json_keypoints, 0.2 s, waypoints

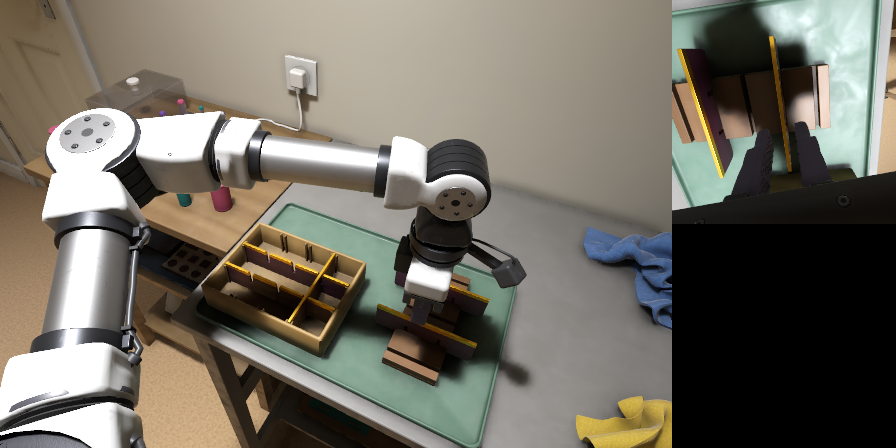R 602 -220 91, 0 -1 -100, -98 17 0, 22. Camera 253 -158 575, 70 12 -70, 18 -98 1
{"arm": {"points": [601.6, -219.1, 211.4, 622.6, -223.6, 91.5, 581.0, -216.2, 91.3]}}

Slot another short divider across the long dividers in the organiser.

{"arm": {"points": [600.1, -228.8, 204.4, 620.6, -235.3, 84.5, 579.9, -224.0, 84.3]}}
